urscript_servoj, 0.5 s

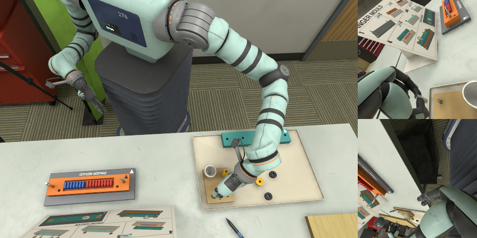R joints -9 18 -21 134 -138 75 -52, 307 -18 134, 43 87 24, -21 36 -91, 81, tips 13 -10 103, 18 89 104, 3 90 105. L joints -19 59 27 106 100 -71 -8, 355 509 93, 1 0 -100, -94 33 -1, 0, tips 15 -29 90, 16 -45 91, 5 -37 53. Torso joints 219. Base. Camera 550 440 792, -45 -21 -87, -47 88 3
servoj([-0.1525, 0.3107, -0.3633, 2.3429, -2.4014, 1.3081, -0.9107]) # right
rq_move(0) # right
set_thumb([0.013, -0.010, 0.103]) # right
set_index([0.018, 0.089, 0.104]) # right
set_middle([0.003, 0.090, 0.105]) # right
servoj([-0.3292, 1.0280, 0.4707, 1.8517, 1.7499, -1.2370, -0.1449]) # left
rq_move(255) # left
set_thumb([0.015, -0.029, 0.090]) # left
set_index([0.016, -0.045, 0.091]) # left
set_middle([0.005, -0.037, 0.053]) # left
set_torso([0.219])
set_base([0.000, 0.000, 0.0000])

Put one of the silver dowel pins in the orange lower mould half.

servoj([-0.1521, 0.3101, -0.3644, 2.3427, -2.4032, 1.3081, -0.9098]) # right
servoj([-0.1535, 1.0278, 0.2355, 2.1896, 1.2141, -1.3636, 0.8009]) # left
rq_move(254) # left
set_thumb([0.015, -0.034, 0.089]) # left
set_index([0.017, -0.041, 0.089]) # left
set_base([0.000, 0.000, -0.0001])
